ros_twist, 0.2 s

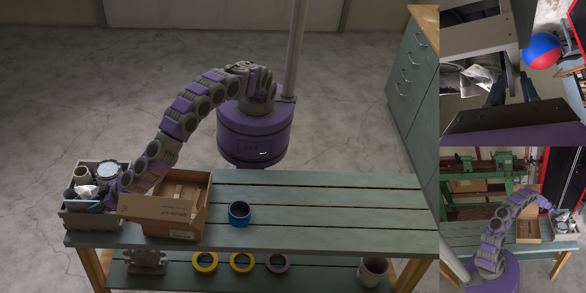R 535 -588 133, 0 -79 -62, 100 -1 0, 33. Base. Camera 1392 -115 1288, -71 -2 -70, -3 100 0

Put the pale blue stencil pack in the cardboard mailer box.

twist: {linear: {x: 0.003, y: 0.000, z: 0.000}, angular: {x: 0.00, y: 0.00, z: 0.00}}
gripper: {position: 0.029}
cmd_vel: {linear: {x: 0.000, y: 0.000}, angular: {z: 0.00}}
